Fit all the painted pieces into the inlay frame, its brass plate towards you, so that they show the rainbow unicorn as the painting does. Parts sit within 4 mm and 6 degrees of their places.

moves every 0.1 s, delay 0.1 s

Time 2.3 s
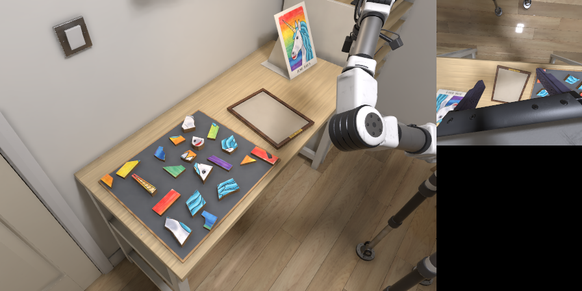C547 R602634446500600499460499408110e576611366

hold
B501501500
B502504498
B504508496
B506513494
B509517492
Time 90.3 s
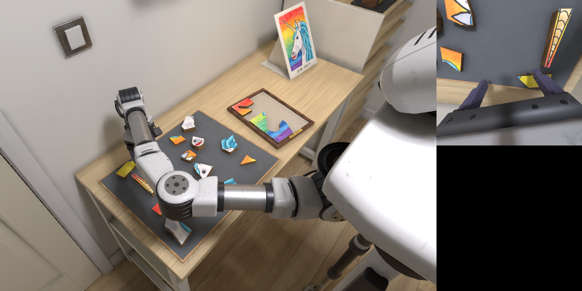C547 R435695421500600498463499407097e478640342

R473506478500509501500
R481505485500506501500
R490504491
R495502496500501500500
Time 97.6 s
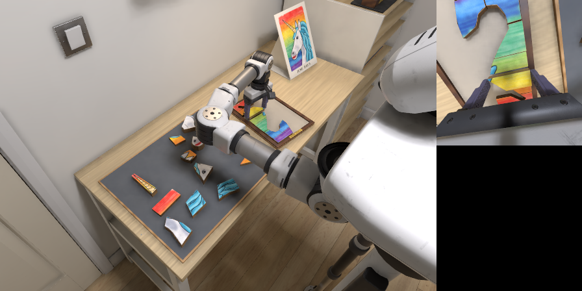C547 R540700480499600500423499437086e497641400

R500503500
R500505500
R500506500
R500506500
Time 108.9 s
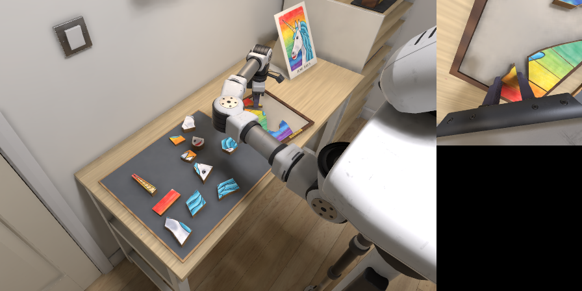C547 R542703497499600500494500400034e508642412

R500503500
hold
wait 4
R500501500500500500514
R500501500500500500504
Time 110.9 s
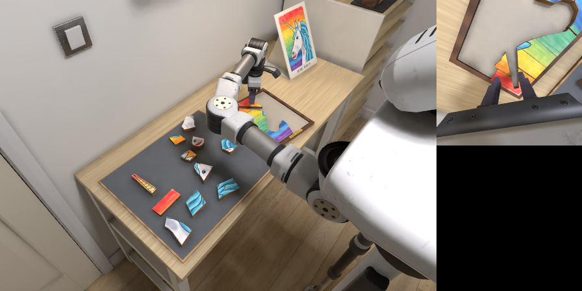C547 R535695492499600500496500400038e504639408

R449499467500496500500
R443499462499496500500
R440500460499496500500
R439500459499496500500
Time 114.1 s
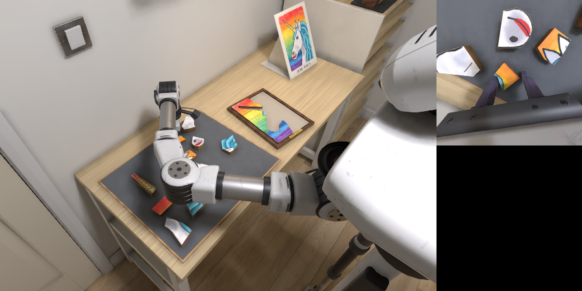C547 R461704444499600499514499401052e479643354

R500500500500500500460
R500500500500500500460
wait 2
R500500500500500500460
R500500500500500500490
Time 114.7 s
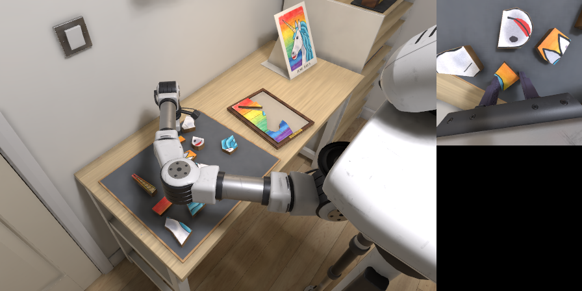C547 R461704444499600499514499401042e479643354

R500500500500500500490
R500500500500500500490
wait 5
R500498500
R500495500
R500489500
R501484500500499500500
R503481502500497500500
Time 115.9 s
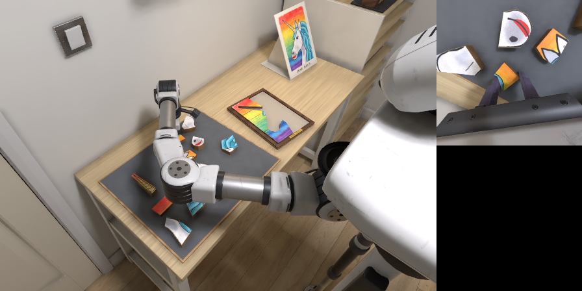C547 R461702444499600499514499401042e479642354

R506482504500494500500
R512487508500489500500
R518494512500484500500
R525498517500477500500
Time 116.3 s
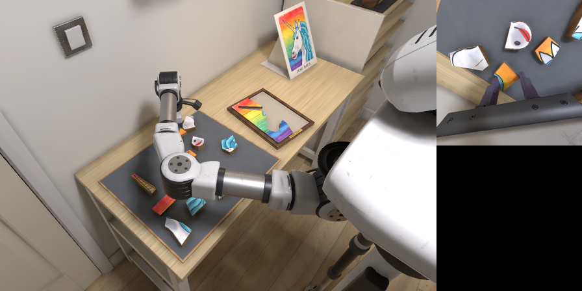C547 R464695445499600499523500403042e479639355

R531499521500471500500
R537500525500466500500
R541500527500463500500
R542500528500461499500
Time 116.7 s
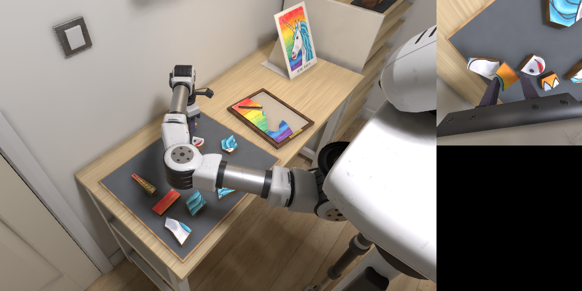C547 R476695454499600499558500418042e480638362

R542500528501460499500
R542500528501460500500
R542500528500460500500
R542500528500460500500
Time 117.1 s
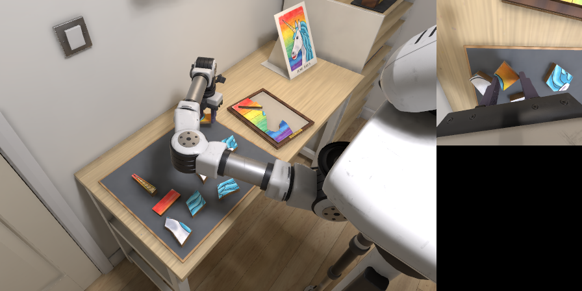C547 R493695465499600499592501461042e483637374

R542500528500460500500
R542500528500460500500e517501534
R542500529500460500500e519502534
R542500529501461500500
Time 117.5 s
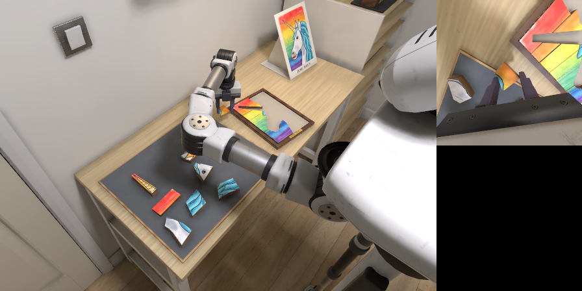C547 R510695476499600499599501516042e489636388

R542500528501461500500
R542500528500460500500
R542500528500460500500
R542500528500460500500
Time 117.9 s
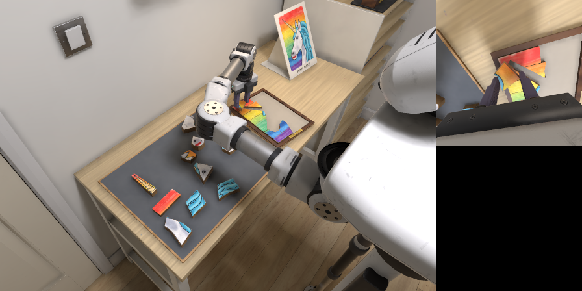C547 R528695488499600499575501566042e498636402

R542501528500461500500
R541503527500462500500
R539506526501464501500
R533509522501468500500
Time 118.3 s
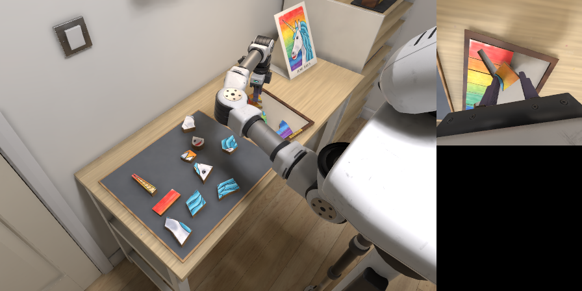C547 R545695499499600499529501596042e512636415

R528511519500473500500
R520511514500480500500
R515510510500486500500
R508507505501492500500
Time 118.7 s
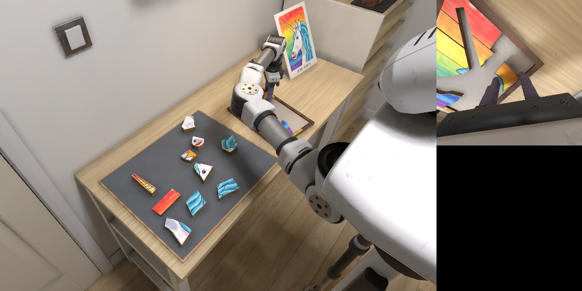C547 R557699507499600499490501600042e523638423

R504504503
R501501501500499500500
hold
hold
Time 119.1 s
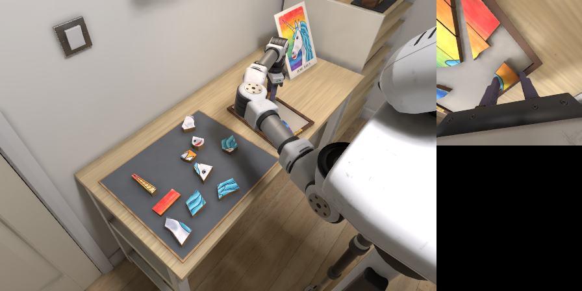C547 R559701509499600500483500599042e525639424

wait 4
R500501500500500501500
R500502500
hold
R500502500
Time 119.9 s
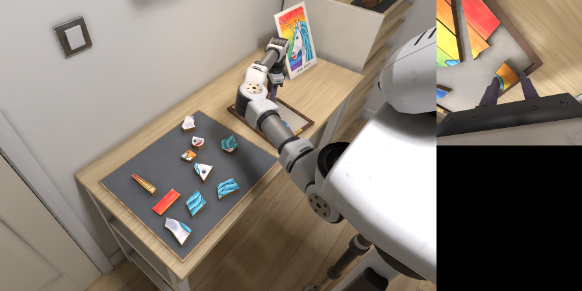C547 R559702509498600500483500599042e525639424

R500502500
R500503500
R501504501
R501504501500500499500
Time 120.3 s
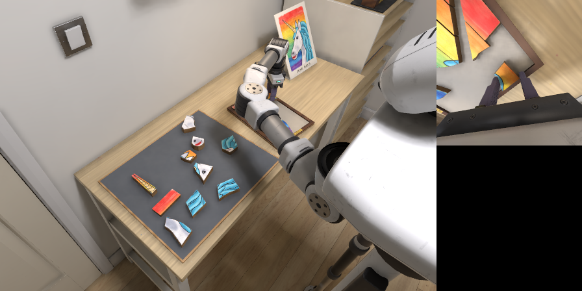C547 R559702509498600500483500599042e525639424

R501503501
R500502500
hold
hold
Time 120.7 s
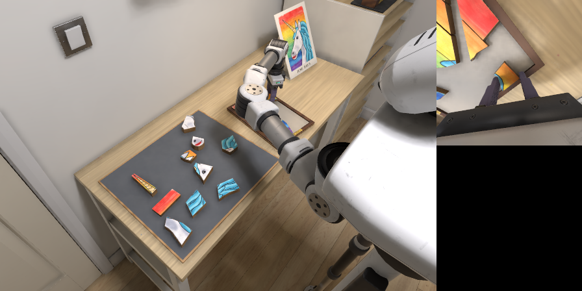C547 R559704509499600500483500599042e526640425

hold
hold
hold
R500500500500500500515
R500500500500500500504
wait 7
R500498500
R500493500
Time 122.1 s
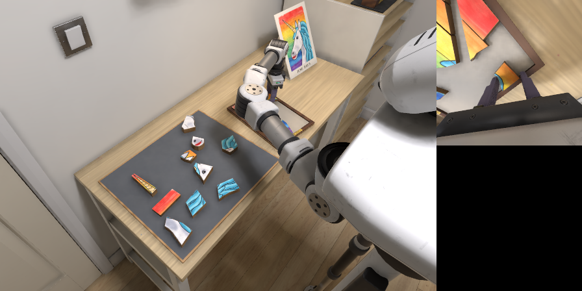C547 R559704509499600500483500599046e526640424

R500486500
R498481498
R496480495500499500500
R491485488500498500504
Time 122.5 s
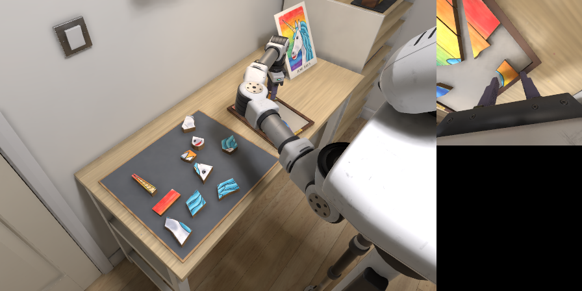C547 R559699509499600500483500599046e525638424

R484491480500496500500
R477496470500495500500
R471498461499494500500e458500468
R465499453499493500497e454499460
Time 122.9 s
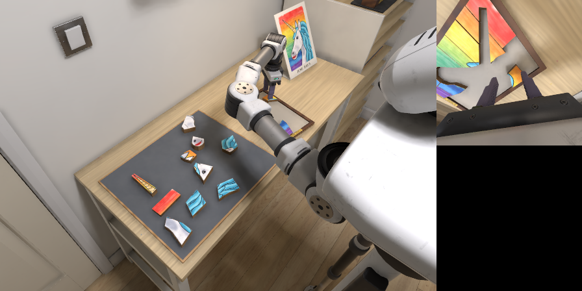C547 R553695501499600500478500598050e516634418

R460499447499491499500
R457500442500491500500
R456499441500491500507
R456500441499491500500
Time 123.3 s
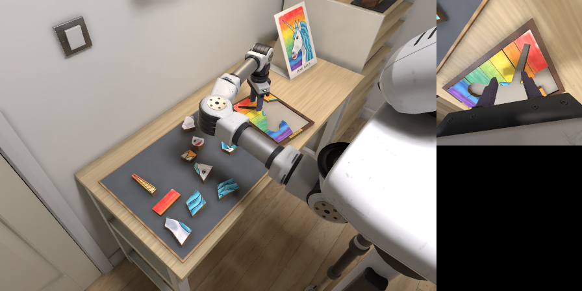C547 R538694480499600500467500594050e496633399

R456500441499490499500
R456500441499490500500e474500435
R456499441499490500500
R456500441499491500500
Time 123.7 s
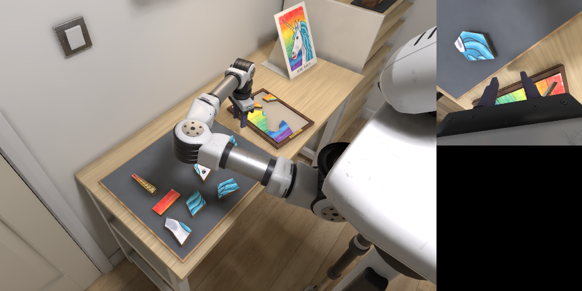C547 R520694456499600500455500589047e483632372

R455500441499491500500
R455500441499491500500
R456500441499490500500
R456500441499490500500
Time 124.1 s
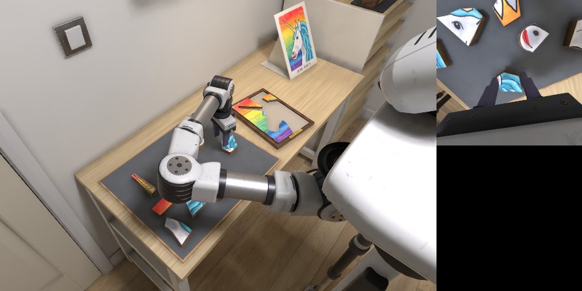C547 R501694432499600499444500583047e479631344

R456500442500491500500e511504437
R456500442500491500500
R456501442499491500500
R457501443499491500500
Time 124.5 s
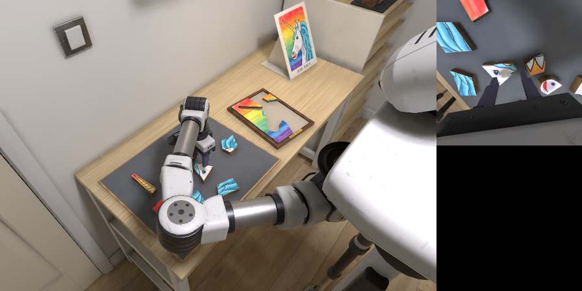C547 R483694409500600500433500574047e483632317

R459502445499491500500
R463504450500492501500
R468506458500493501500
R475507468500494500500
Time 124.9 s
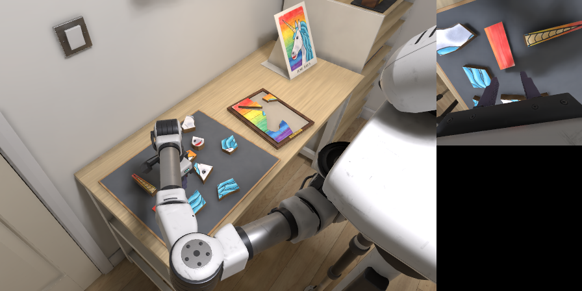C547 R467695386500600499424501565047e492632299

R482506476499496500500
R489505485
R494502492499499501500
hold
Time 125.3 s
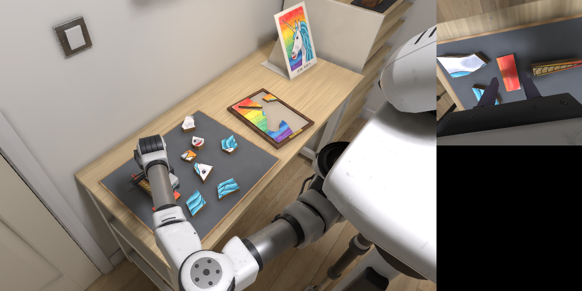C547 R458698375500600499421501561047e496633293

hold
hold
R500501500
hold
hold
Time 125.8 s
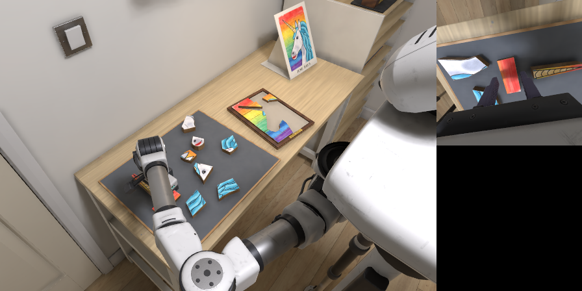C547 R458698375499600498420501560047e496633292

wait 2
R500502500
R500505500e500506499
R500508500
R500510500
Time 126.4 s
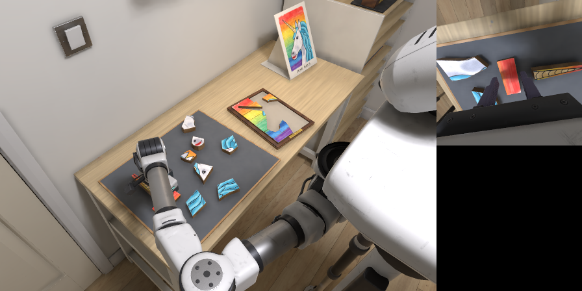C547 R458699375499600498420501560047e496634292

R500510500
R500510500
R500508500
R500506500
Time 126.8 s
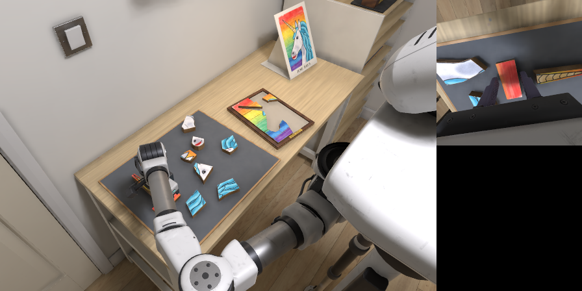C547 R458703375499600498420501560047e495636292

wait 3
R500500500500500500460
R500500500500500500460
R500500500500500500460
hold
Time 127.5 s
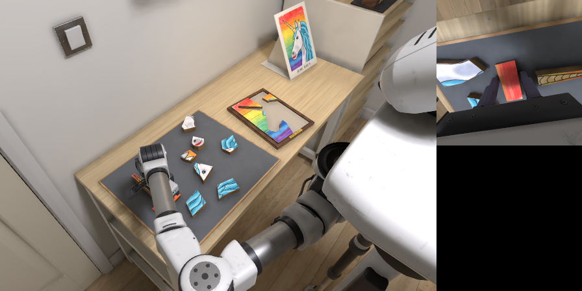C547 R458704375499600498420501560047e495637292

hold
R499500500500500500490
R500500500500500500490
R500500500500500500490
hold
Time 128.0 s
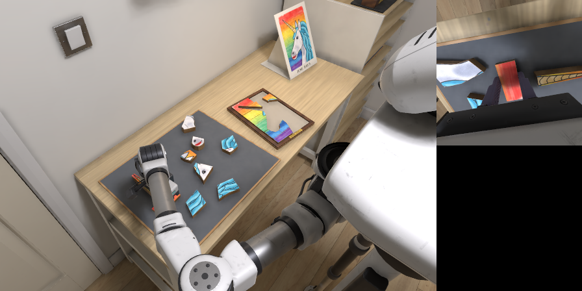C547 R458704375499600498420501560037e495637292

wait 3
R500499500
R500496500
R500490500
R500484501
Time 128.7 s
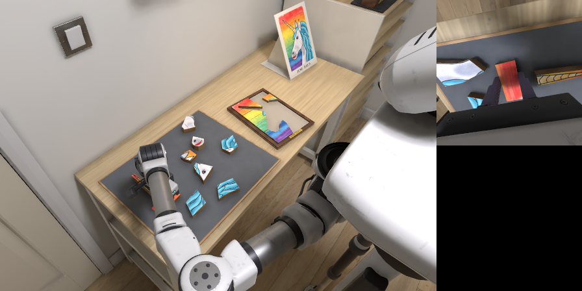C547 R458703375499600498420501560037e495637292

R502481504
R505481507
R510486515500501500500
R515492523
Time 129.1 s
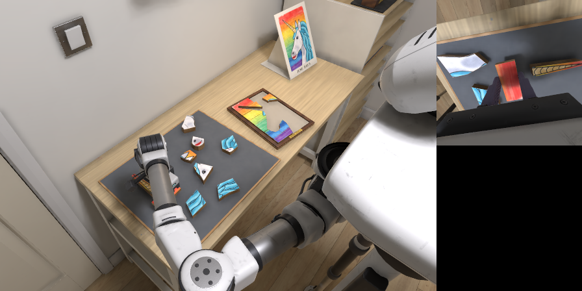C547 R459696377499600498420500560037e495633293

R521497533500502500500
R527499542500502500500
R532500550500503500500e480501537
R536501555500503499500e479502543
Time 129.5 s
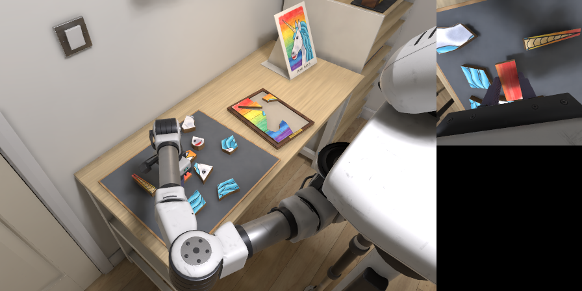C547 R468695391499600498422500562037e490631301

R537500558501503499500e480500551
R538500559501503500500e482500554
R538500560500503500500
R538500560500503500500
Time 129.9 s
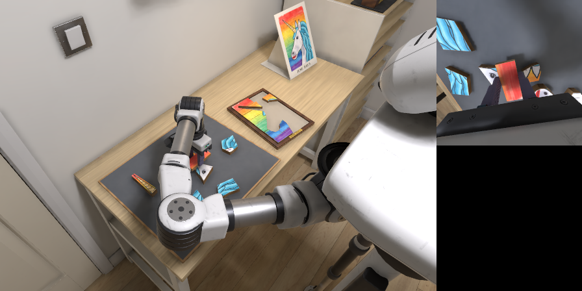C547 R484695415499600498425500566037e482631321

R538500559501503500500
R538500559501503500500
R538500559501503500500
R538500560500503500500e508503567
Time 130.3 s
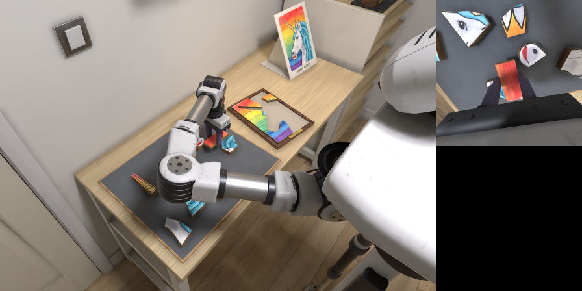C547 R499695439499600498427500569037e479631348

R538500559500503500500e513505566
R538500559501503500500e518505565
R538500559501503500500e523504563
R537500560501503500500
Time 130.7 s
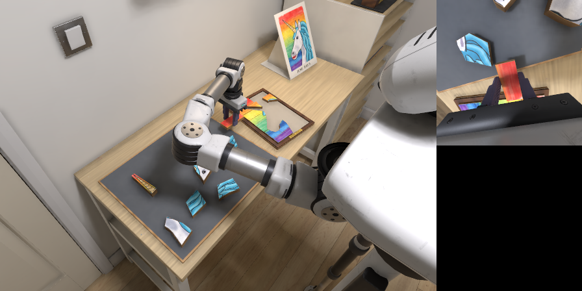C547 R515695463499600498430500572037e484632375

R537501560501503500500
R537501559501503500500
R536503556501503500500
R533505553501503501500
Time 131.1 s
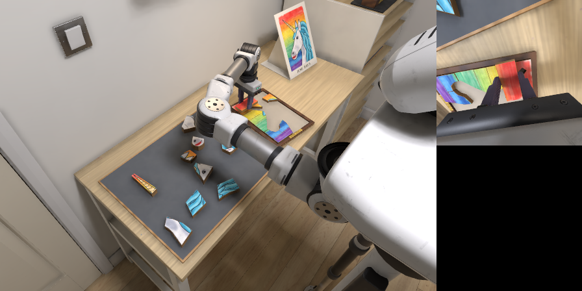C547 R531695488499600499433500575037e497633400

R528507546501502501500
R523509538501502500500
R516509527
R510508519500501500500
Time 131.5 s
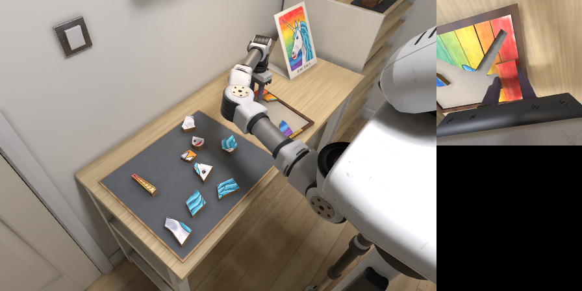C547 R543698505499600499436500577037e515636417

R504504511
R502502505
hold
hold
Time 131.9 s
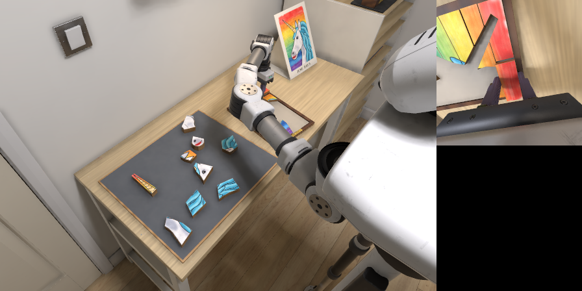C547 R545699509498600499436500577037e521638422

hold
R500500500
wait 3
R500501500
R500502500501500501500
hold
R500501500
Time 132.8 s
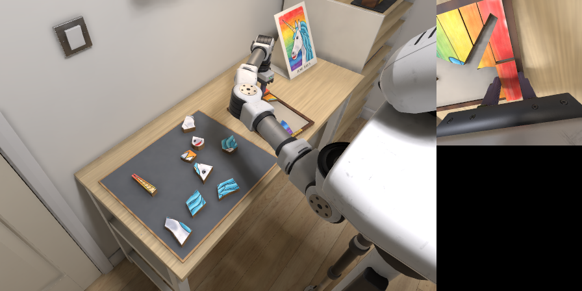C547 R545700509498600500436499577037e521638422

R499502500
R499504500
R500504499499500500500
R500503499
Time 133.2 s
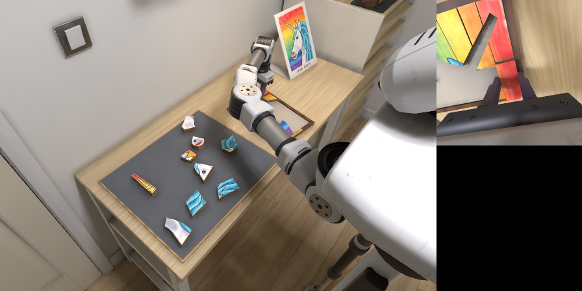C547 R545701509497600500436498577037e521638422

R500504499499500500500
R500505500
R500504500500500499500
R500503500502500499500
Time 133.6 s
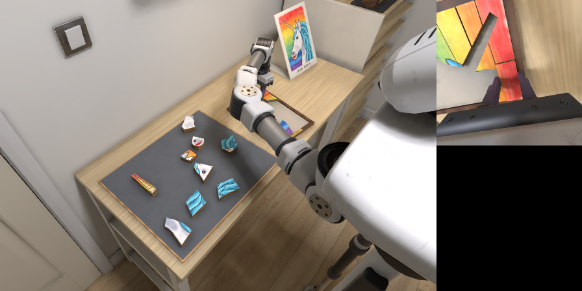C547 R545703509498600499436499577037e521639422

R500502500
R500502500
R500502500
hold
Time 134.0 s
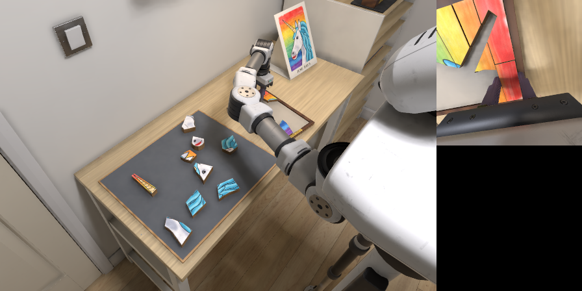C547 R545704509498600500436499577037e520640421

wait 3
R500501500500500500514
R500501500500500500504
hold
hold
R500499500
